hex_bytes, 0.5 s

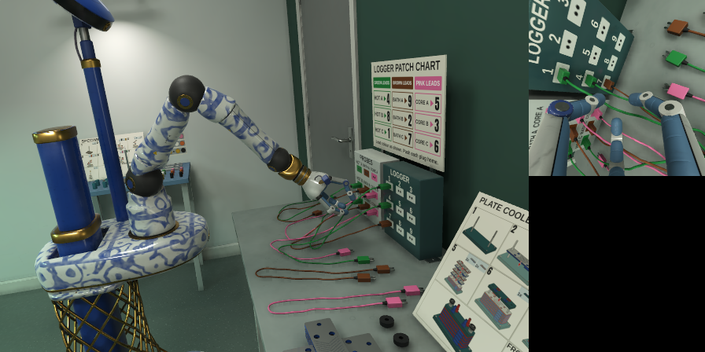R 208 412 1098, 77 64 -4, -63 77 4, 39, tips 0 -28 146, 24 14 146, -24 14 146. Base. Camera 547, -3 26 97, 99 10 0

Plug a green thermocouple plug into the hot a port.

C7CAAE96D7EB8B1888B9A800800800800800800800800800800800800
